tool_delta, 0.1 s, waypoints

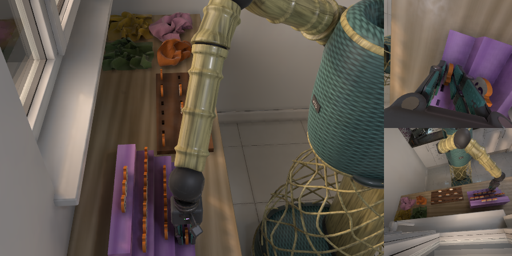R -7 973 591, 0 100 0, -100 0 -6, 21. Camera 1026, 1 69 72, 100 -1 0

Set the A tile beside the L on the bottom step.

R500500484500500500500
